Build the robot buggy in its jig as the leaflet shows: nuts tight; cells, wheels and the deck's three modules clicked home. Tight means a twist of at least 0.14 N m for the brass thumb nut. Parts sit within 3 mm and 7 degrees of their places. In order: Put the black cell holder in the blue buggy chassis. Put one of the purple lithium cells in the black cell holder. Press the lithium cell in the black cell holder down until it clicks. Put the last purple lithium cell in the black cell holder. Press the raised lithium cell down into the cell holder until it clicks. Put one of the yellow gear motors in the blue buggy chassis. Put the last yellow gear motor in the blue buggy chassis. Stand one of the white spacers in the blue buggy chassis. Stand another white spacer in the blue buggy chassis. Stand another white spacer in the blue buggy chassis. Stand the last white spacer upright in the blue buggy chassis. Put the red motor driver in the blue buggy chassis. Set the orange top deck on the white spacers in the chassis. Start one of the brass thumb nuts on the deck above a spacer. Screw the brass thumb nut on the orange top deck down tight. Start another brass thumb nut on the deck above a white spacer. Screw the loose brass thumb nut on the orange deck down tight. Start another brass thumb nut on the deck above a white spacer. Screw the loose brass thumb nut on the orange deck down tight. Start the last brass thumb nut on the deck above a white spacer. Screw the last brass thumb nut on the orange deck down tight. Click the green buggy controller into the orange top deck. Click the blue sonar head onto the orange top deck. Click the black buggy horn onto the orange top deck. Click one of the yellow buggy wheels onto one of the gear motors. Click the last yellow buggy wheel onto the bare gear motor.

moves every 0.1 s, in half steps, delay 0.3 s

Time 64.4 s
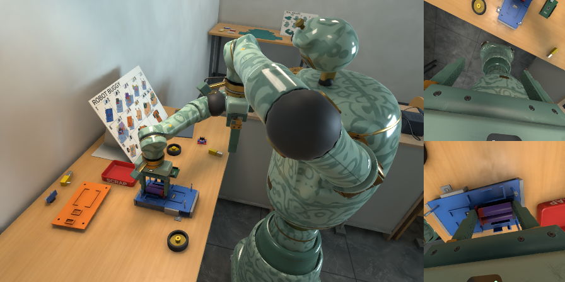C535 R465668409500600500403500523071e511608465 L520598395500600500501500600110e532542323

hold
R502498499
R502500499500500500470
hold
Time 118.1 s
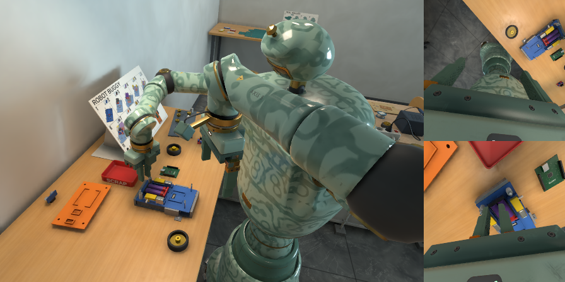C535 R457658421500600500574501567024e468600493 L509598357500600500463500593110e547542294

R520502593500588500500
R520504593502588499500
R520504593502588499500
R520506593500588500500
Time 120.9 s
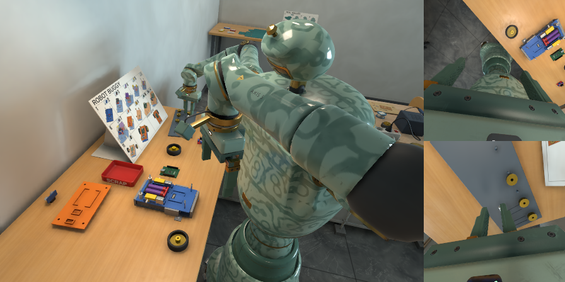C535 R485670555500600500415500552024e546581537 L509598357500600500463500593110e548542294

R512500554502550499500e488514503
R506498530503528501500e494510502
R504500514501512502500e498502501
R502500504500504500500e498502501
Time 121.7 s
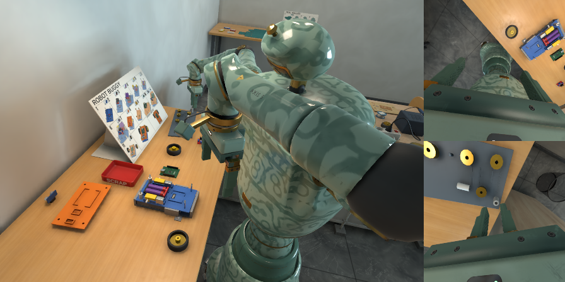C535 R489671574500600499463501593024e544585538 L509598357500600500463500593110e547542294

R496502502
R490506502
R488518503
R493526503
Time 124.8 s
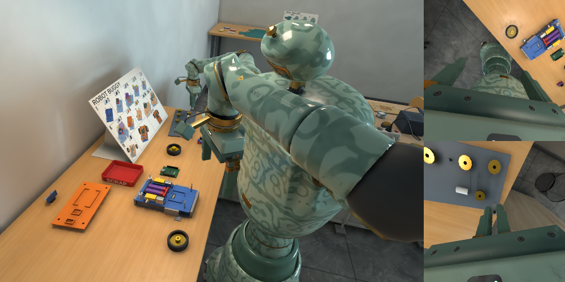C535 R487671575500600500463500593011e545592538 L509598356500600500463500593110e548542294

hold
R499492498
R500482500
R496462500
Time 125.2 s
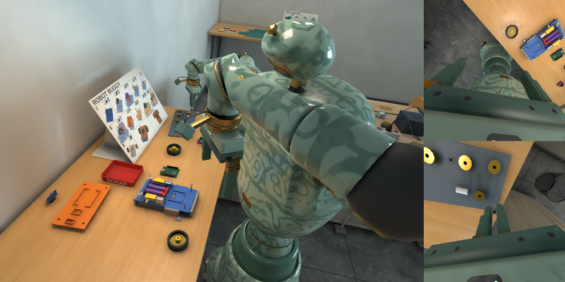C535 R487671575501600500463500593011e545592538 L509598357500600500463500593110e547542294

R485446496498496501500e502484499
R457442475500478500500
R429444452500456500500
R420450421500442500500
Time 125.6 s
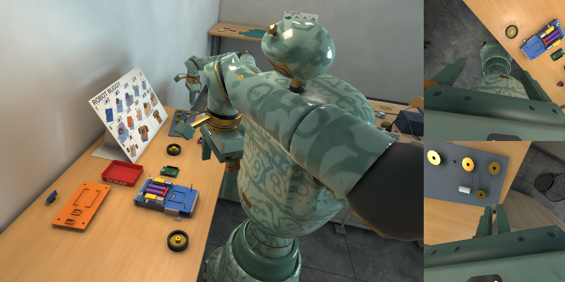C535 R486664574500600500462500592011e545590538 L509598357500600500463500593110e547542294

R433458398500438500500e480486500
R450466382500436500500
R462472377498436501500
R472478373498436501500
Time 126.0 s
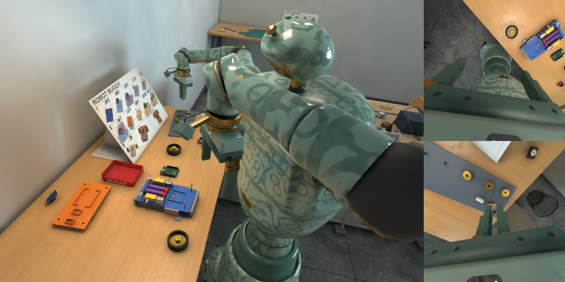C535 R471654559500600501431500572011e540585538 L509598357500600500463500593110e547542294

R476482369498436501500
R485486369497436499500e476500499
R490488365497434499500e467506499
R495492365497434499500e460504498
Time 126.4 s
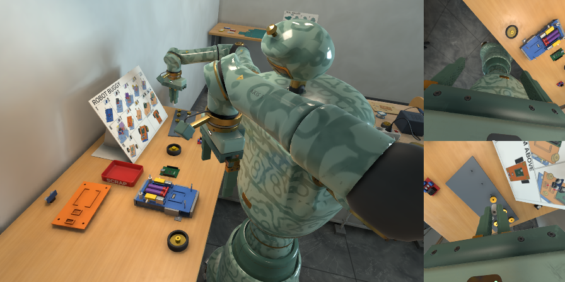C535 R464649530499600501404499528011e537582538 L509598357500600500463500593110e547542294

R497494366499436498500e448506496
R502496367499436498500e435512491
R504496368498436501500
R510500365498436501500
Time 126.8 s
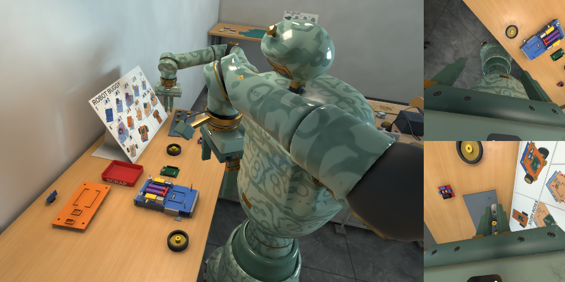C535 R463647505500600501401500487011e528583537 L509598357500600500463500593110e547542295

R514502366497436499500
R517504367497436499500
R521504367497436499500
R527506369498436501500e393530437
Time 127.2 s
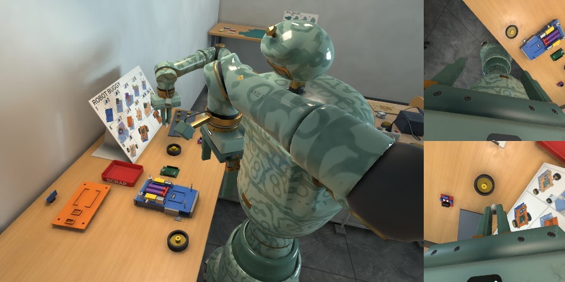C535 R465647478500600500417500444011e511587533 L509598357500600500463500593110e548542295

R530508372500436500500e392526425
R536512371500434500500
R544516374499436498500
R553520379497438499500
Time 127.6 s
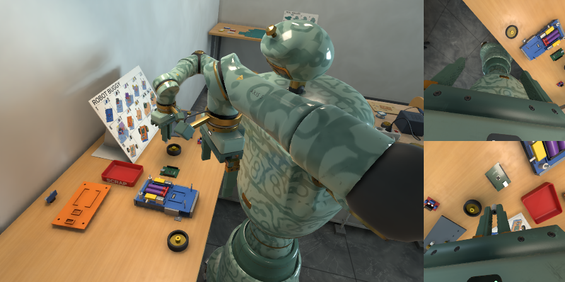C535 R470648450500600500452500412011e489593521 L509598357500600500463500593110e547542295

R563522388497436499500
R575528407497438499500
R586532426499442498500
R573528458500456500500
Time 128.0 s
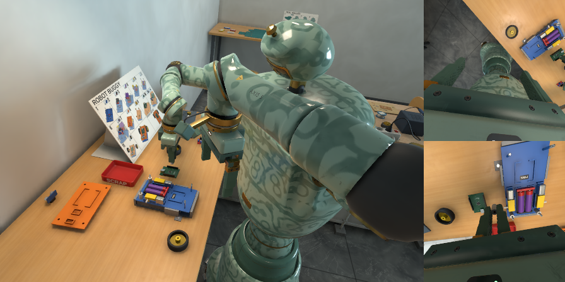C535 R481652426500600500496500400011e470599497 L509598356500600500463500593110e547542295

R549520483500474500500
R525510498497488499500
hold
hold
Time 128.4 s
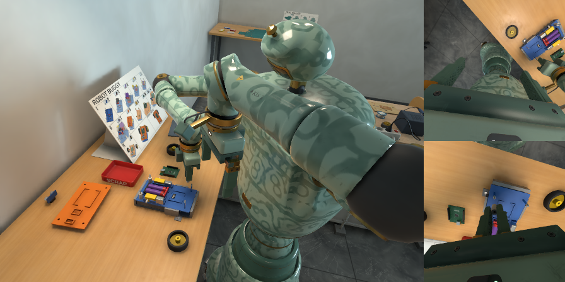C535 R495658415500600501529501404011e464604481 L509598356500600500463500593110e547542294

hold
hold
R503502501
R503506503
R502510504501500497500
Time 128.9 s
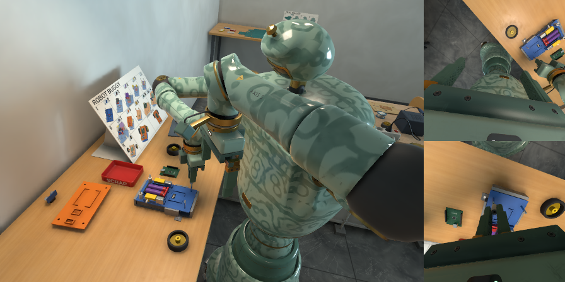C535 R496658415501600500530499405011e464605481 L509598356500600500463500593110e547542294

R501510502502502495500
R498510501505500491500
R497508499506500489500
R498508501503500488500
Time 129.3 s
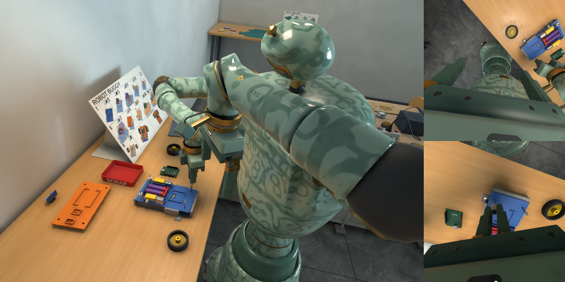C535 R496661416503600501529500404011e464606481 L509598356500600500463500593110e547542294

R500510500
R500512500
R500510500498500505500
R500510500498500510500
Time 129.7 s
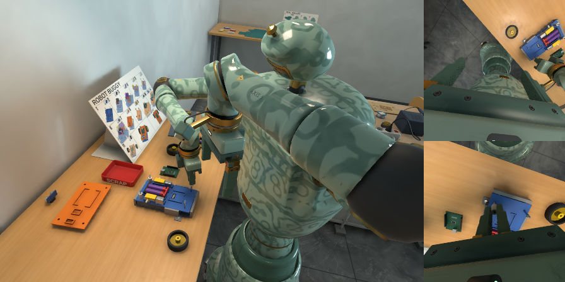C535 R496662416510599503530500405011e465607482 L509598356500600500463500593110e547542294

R502510499497500512500
R502510499496500511500
R503510501497500508500
R503510501
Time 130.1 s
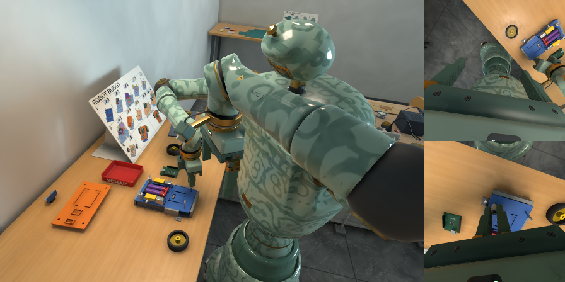C535 R496665416503600501530500405011e465608482 L509598357500600500463500593110e547542294

R503510501
R500512500
R500512500
R501510502
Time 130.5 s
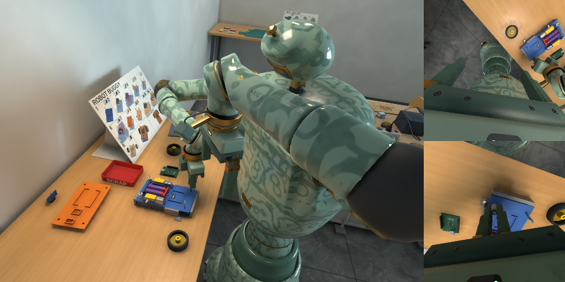C535 R496667416501600500530500405011e465609481 L509598356500600500463500593110e547542294

R503510501
R500508500
hold
R500500500
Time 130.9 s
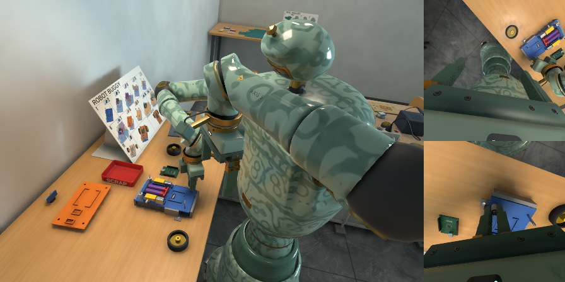C535 R496669416501600500530500405011e466611482 L509598356500600500463500593110e547542294

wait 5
R500500500500500500510
R500500500501500502507
hold
R502498499500500500500
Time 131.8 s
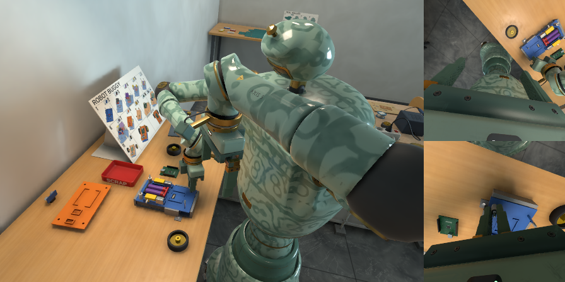C535 R496670416501600500530500405011e466611482 L509598356500600500463500593110e547542294

hold
R501492502
R500484500
R500466500
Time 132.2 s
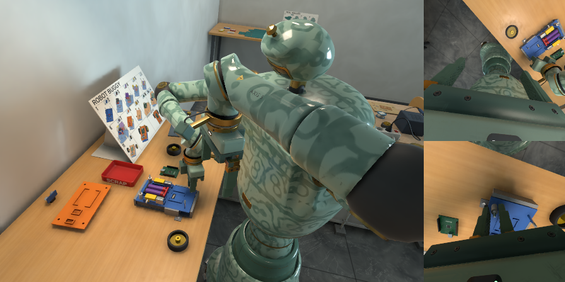C535 R496670416500600500530500405018e466611481 L509598356500600500463500593110e547542294

R489456496
R457466481
R424486465
R408506457
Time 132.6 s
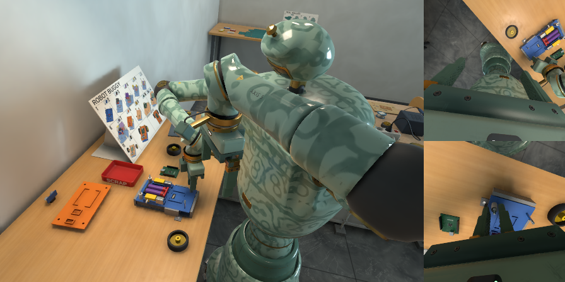C535 R496665416500600500530500405018e465607481 L509598356500600500463500593110e547542294

R410516458500500500512
R433516470
R457508481
R479502492
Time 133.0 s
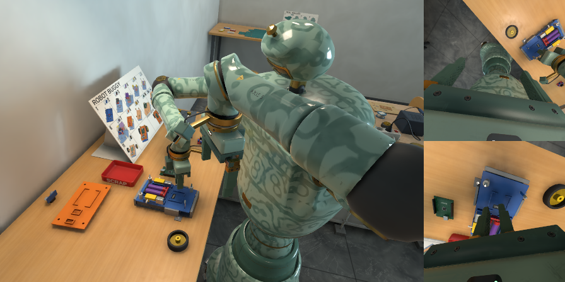C535 R481663408501600501530500405018e463605478 L509598356500600500463500593110e547542294

hold
R500500500
hold
hold
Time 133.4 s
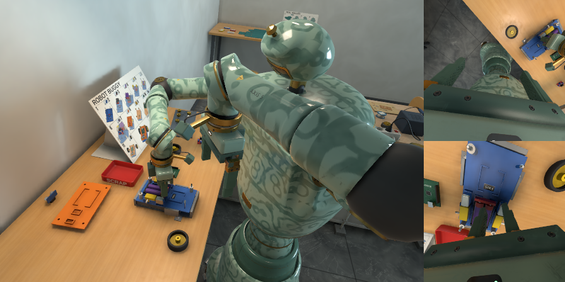C535 R473665405501600500530500405030e463605477 L509598356500600500463500593110e547542294

hold
hold
B501501500
B503502499
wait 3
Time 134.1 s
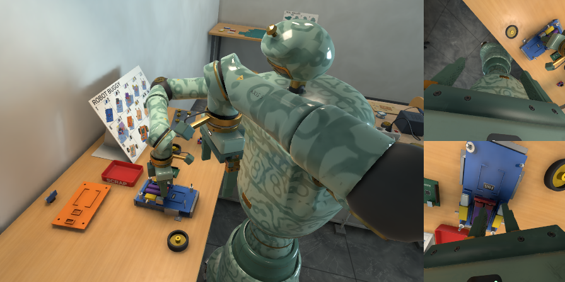C535 R472665405500600500530500405030e463605476 L508598356500600500463500593110e547542294

hold
hold
hold
hold
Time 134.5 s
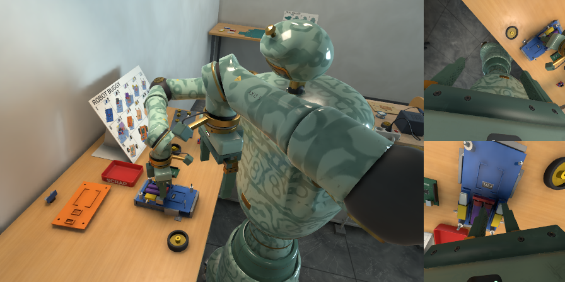C535 R472665404501600500530500404030e463605476 L508598356500600500464500593110e547542294

hold
R503498518501496497500
R507498541502490495500
R509496577504482489500
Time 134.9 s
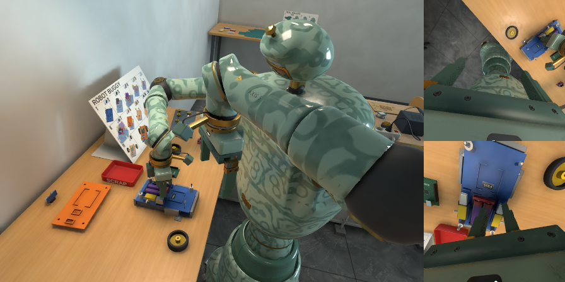C535 R472665404501600500530500404030e463605476 L508598356500600500464500593110e547542294

R513494607506476484500
R515496626508472483500
R517496632510468483500
R517498636512468482500
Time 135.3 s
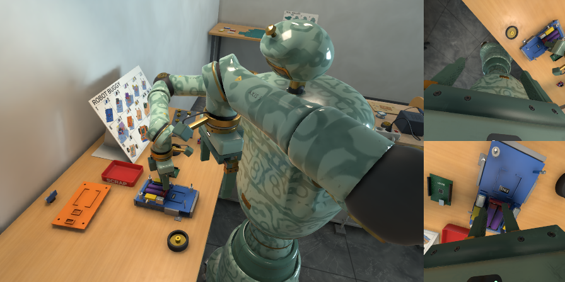C535 R474664419507600503540500409030e466602489 L508598356500600500464500593110e547542294

R516498639514468481500
R516500639514468483500
R515502637514468483500
R514502640515468485500
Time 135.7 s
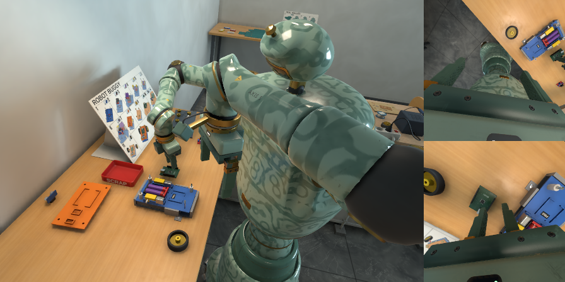C535 R477664447518598513560500420030e478596510 L508598356500600500464500593110e547542294

R512502639518468486500
R512504639519468488500
R512506641519468488500
R513506642519466489500
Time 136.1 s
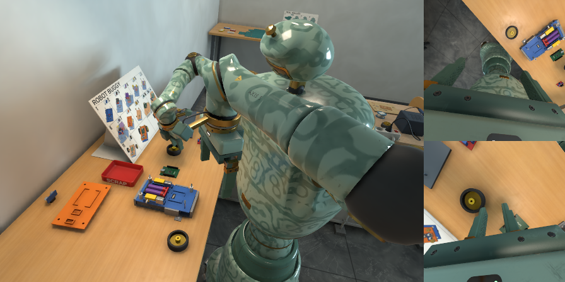C535 R480664475523593527576500436030e494593524 L508598356500600500464500593110e547542294

R510508641521466489500
R508508640522468491500e573490528
R508510640523468492500e570484520
R507512638522468495500e556468513
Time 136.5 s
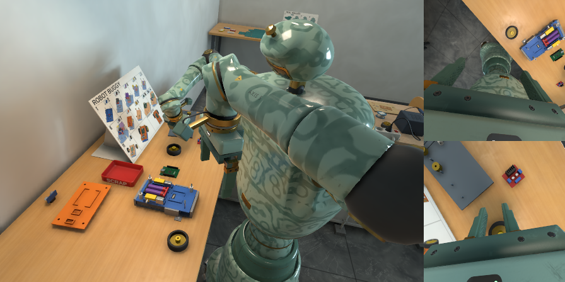C535 R482666504522587544589500455030e511591533 L508598356500600500464500593110e547542294

R506514637522468495500e538452508
R505518633522468495500e520450502
R504522622521470498500e500454496
R501520589515476500500e486466493
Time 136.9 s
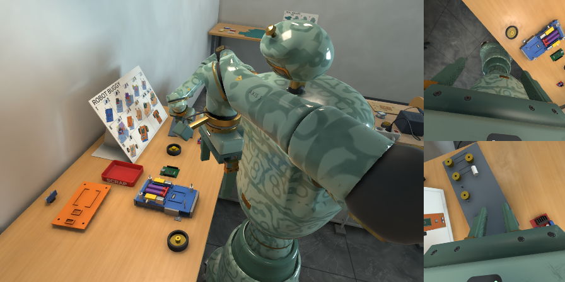C535 R484669533515579560597500476030e523585536 L508598356500600500464500593110e547542294

R499516555509484501500e479478492
R500510526504492500500e482488494
R499504509
hold
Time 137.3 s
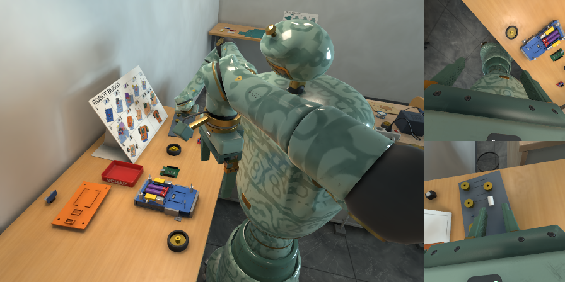C535 R485674553505571570600500493030e522577535 L508598356500600500464500593110e547542294

hold
R496500502500502500500
R492504508500506500500
R494512516
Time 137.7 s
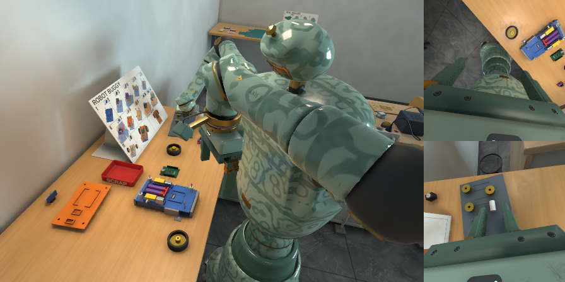C535 R484674553505571570600500493030e521577535 L508598356500600500464500593110e547542294

R497516523
R502514521
R503508512
R502504504
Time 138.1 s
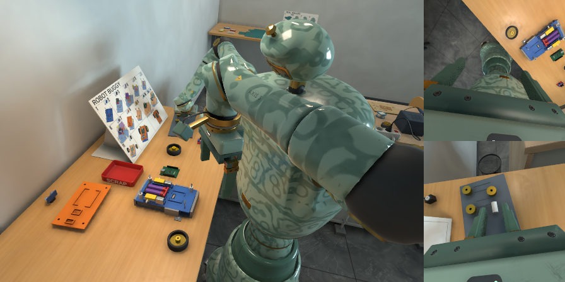C535 R483676556507571570600500491030e519579534 L508598356500600500464500593110e547542294

R501502502
hold
hold
hold
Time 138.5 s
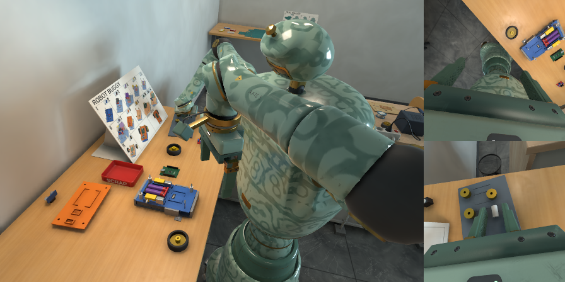C535 R483678558507571570600500491030e519579534 L508598356500600500464500593110e547542294

R500500500
R500502500
R500506500
R500506500
R500504500
R502504499
